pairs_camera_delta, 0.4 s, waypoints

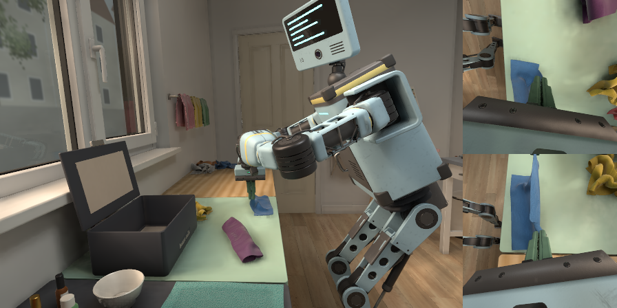R 87 122 1272, -3 89 -45, -99 -8 -11, 2. L 78 160 1061, 8 95 31, -99 4 14, 2. Base. Camera 389, -5 -99 -14

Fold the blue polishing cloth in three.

R: position x=-1 y=+2 z=+1 rotation rx=+0.1 ry=+0.1 rz=+0.0 grip=-2 | L: position x=+0 y=+1 z=+0 rotation rx=+0.0 ry=+0.1 rz=+0.0 grip=-2 | base forward=+0 left=+0 turn_left=+0.0
